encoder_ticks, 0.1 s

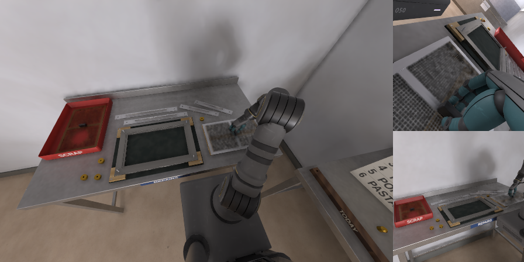R joints 37 33 -1 97 29 77 -142, 385 -157 27, 0 0 -100, -1 100 0, 16, tips 13 23 104, 20 54 105, 5 51 106. Torso joints 522. Base. Head -12 54. Camera 11 144 629, 57 -12 -81, -20 -98 0
2474,2422,2041,3156,2382,2923,430,16,13,23,104,20,54,105,5,51,106,522,0,0,2048,1917,2667

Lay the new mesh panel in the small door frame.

2474,2425,2042,3158,2382,2918,428,10,13,27,104,20,50,105,5,48,105,522,0,0,2048,1915,2667
